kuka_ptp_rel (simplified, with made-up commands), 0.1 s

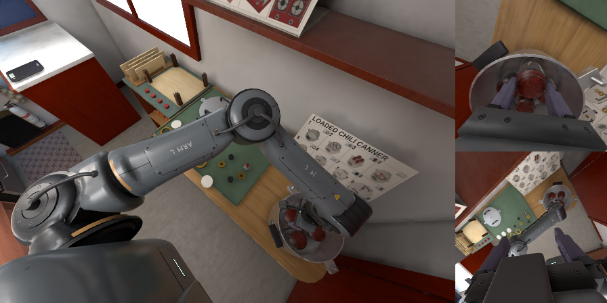R joints 152 2 -137 52 74 111 -53, 450 -13 747, 16 11 -98, -31 -94 -16, 94. L joints 97 -10 -115 82 -65 11 112, 423 -102 153, 0 0 -100, 94 34 0, 59. Torso joints 767. Base. Head 47 63. Camera 203 46 790, 31 33 -89, 73 -68 0

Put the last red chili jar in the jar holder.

R: PTP_REL {A1 0.00, A2 0.01, A3 0.03, A4 -0.02, A5 -0.06, A6 0.04, A7 -0.05}
L: PTP_REL {A1 -0.43, A2 -0.31, A3 -0.35, A4 -0.52, A5 0.29, A6 -0.16, A7 -0.14}
L: GRIP(49.2)
